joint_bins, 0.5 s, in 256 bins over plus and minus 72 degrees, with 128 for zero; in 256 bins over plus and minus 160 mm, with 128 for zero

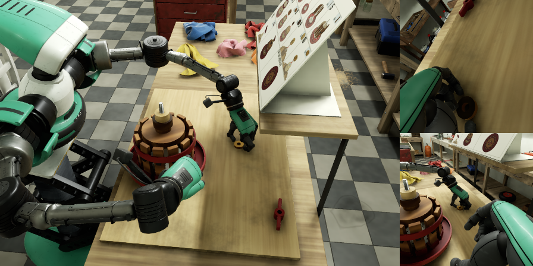R joints 127 64 -96 61 151 -92 -29, 537 -330 241, -31 53 -79, 68 70 20, 32, tips 15 14 124, 15 79 126, 6 44 74, -10 41 66, -21 39 60. L joints 106 21 -94 59 102 -52 -9, 694 27 9, -5 -4 -100, -71 70 1, 28, tips 16 -17 107, 16 -76 107, 6 -44 74, -10 -40 66, -22 -39 59. Torso joints 152. Base. Camera 658 -841 826, -9 75 -66, 99 11 -1

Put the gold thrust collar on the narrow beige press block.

128 128 128 128 128 128 128 86 128 128 128 128 128 128 128 128 128 128 128 128 128 128 128 128 128 128 128 128 128 128 54 129 124 128 129 132 128 128 128 128 128 128 128 128 128 128 128 128 128 128
